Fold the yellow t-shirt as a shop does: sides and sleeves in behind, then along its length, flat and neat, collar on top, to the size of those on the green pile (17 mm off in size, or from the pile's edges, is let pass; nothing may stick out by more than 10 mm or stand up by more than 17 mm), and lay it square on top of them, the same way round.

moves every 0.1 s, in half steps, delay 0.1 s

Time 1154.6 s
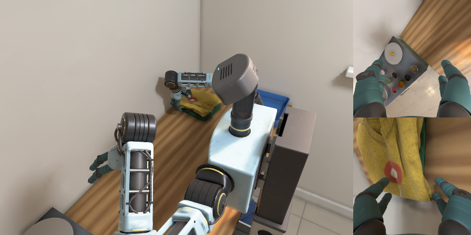C540 R498729562525589538441545433089t519447631i519553631m481553631r481447631e560681530 L454649366461591516592537517112t519566631i519434631m481434631r481567631e479649300

R505498507
R505496505
R507496507
R505496507
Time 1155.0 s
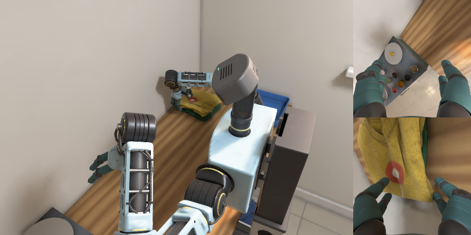C540 R499729563526589537440545434089t519447631i519553631m481553631r481447631e560681530 L454649366461591516592536517112t519566631i519434631m481434631r481567631e479649300

R505496507
R505496507
R507496507
R507496507
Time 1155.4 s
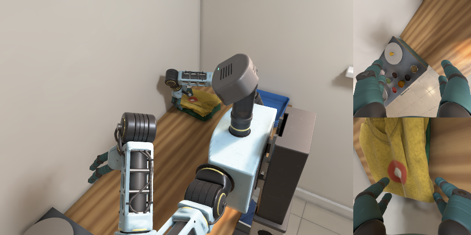C540 R499729565526589537440545434089t519447631i519553631m481553631r481447631e560681530 L454649366461591516592536517112t519566631i519434631m481434631r481567631e479649300

R505498507
R505498505
R505498505
R505498505
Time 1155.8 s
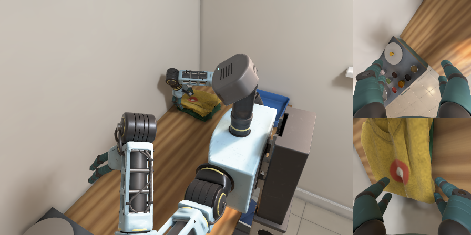C540 R500728566526589537440545434089t519447631i519553631m481553631r481447631e561680530 L454649366461591516592537517112t519566631i519434631m481434631r481567631e479649300

R507498507
R507498507
R507498507
R505498505
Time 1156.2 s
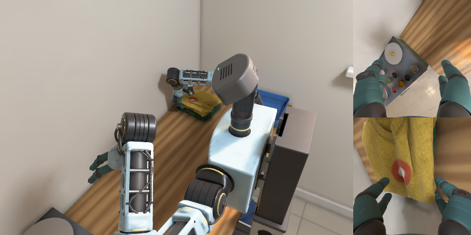C540 R501728567526589537440545434089t519447631i519553631m481553631r481447631e561680531 L454649366461591516592537517112t519566631i519434631m481434631r481567631e479649300

R505500505
R505500505
R505500505
R505498505
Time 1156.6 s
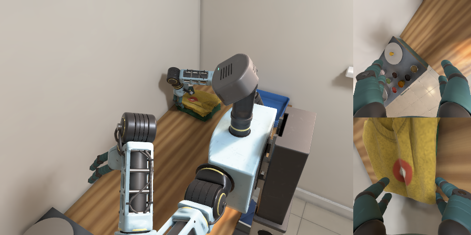C540 R501728568526589537440545434089t519447631i519553631m481553631r481447631e562680531 L454649366461591516592537517112t519566631i519434631m481434631r481567631e479649300

R505498505
hold
hold
hold
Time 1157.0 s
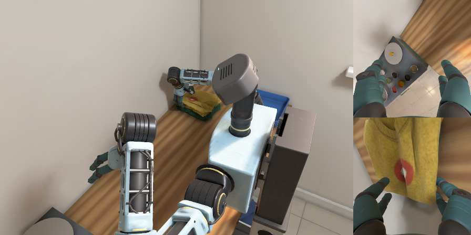C540 R502728569526589537440545434089t519447631i519553631m481553631r481447631e562680531 L454649366461591516592537517112t519566631i519434631m481434631r481567631e479649300

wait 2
R501498496
R499498494
R497498491
R496498489
R496498489
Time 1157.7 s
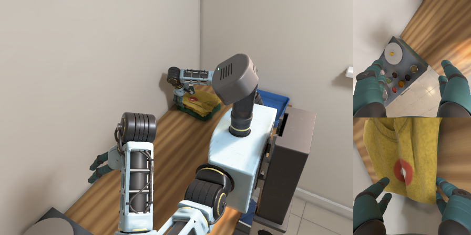C540 R502728569526589537440545434089t519447631i519553631m481553631r481447631e562680531 L454649366461591516592537517112t519566631i519434631m481434631r481567631e479649300

R496498489
R496498489
R496496489
R496496489
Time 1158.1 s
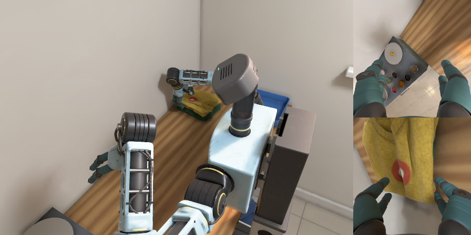C540 R501728567526589537440545434089t519447631i519553631m481553631r481447631e561680531 L454649366461591516592537517112t519566631i519434631m481434631r481567631e479649300

R496494487
R498492487
R500488488t500495500i500505501m500504500r500495500
R503482486500500498500
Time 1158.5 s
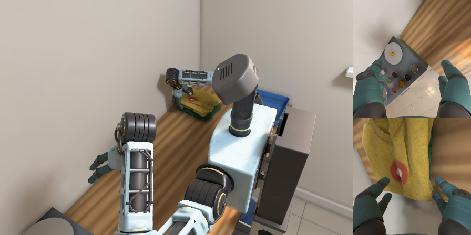C540 R500727565526589537440545434089t519447631i519553631m481553631r481447631e561680530 L454649366461591516592537517112t519566631i519434631m481434631r481567631e479649300

R503476486t500494500i500506501m500506500r500494500
R505472485t500494500i500506500m500506500r500494500
R508470487t500494500i500506500m500507500r500493500
R512472488497498504500t500493500i500507500m500507500r500493500
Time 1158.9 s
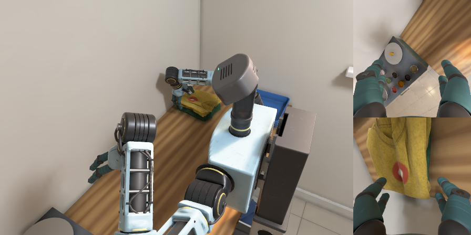C540 R500724563527589538440546434103t519440631i519559631m481559631r481441631e561680531 L454649366461591516592537517112t519566631i519434631m481434631r481567631e479649300

R516472491493498507500t500494499i500506499m500506499r500494499
R519472493488496508500t500493497i500507497m500507497r500493497
R523472494486496510500t500495497i500506497m500506497r500494497
R528472493486494510500t500492495i500508495m500508495r500492495
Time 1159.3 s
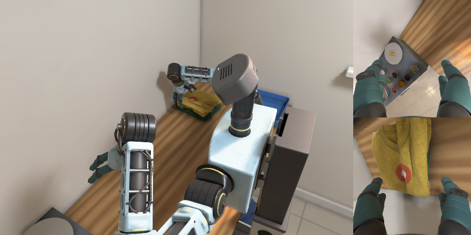C540 R502719561523591535440542432112t519432630i519567631m481567631r481433630e565678531 L454649366461591516592536517112t519566631i519434631m481434631r481567631e479649300

R532474494484494509500t500495497i500505497m500505497r500495497
R534474494484494509500t500492494i500509494m500509494r500491494
R536476494484494509500t500495496i500506496m500506496r500494496
R536478494486494510500t500491494i500510494m500510494r500490494
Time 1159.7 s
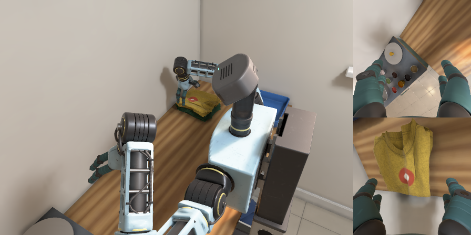C540 R507715560517595528440532427112t519425626i519574626m481575626r481426626e572674531 L454649366461591516592536517112t519566631i519434631m481434631r481567631e479649300

R536480494486494508500t500494497i500506496m500506496r500494496
R536482494486496508500t500490494i500511493m500510493r500489493
R536484494486496508500t500496498i500505497m500505497r500495497
R536484494488496508500t500490493i500511492m500511492r500489492
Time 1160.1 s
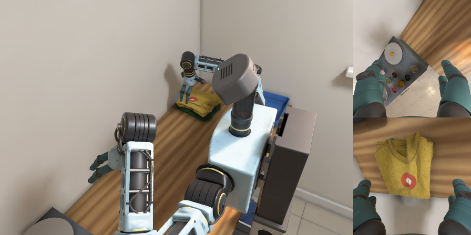C540 R512711559511597520441523422112t519415620i519584620m481584620r481416620e580671530 L454649366461591516592536517112t519566631i519434631m481434631r481567631e479649300

R536486494489496506500r500492494
R538486495489498506500
R538488495489498504500
R535488496491496506500
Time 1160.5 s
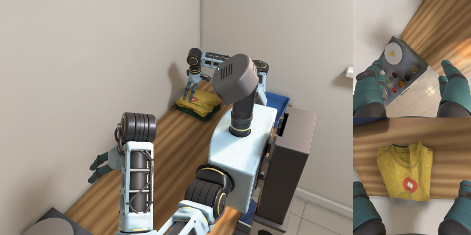C540 R518709558507599514442515420112t519406613i519592615m481592615r481407614e587666529 L454649366461591516592536517112t519566631i519434631m481434631r481567631e479649300

R535490496491496504500
R533490496491498504500
R531492496491498504500
R521494496
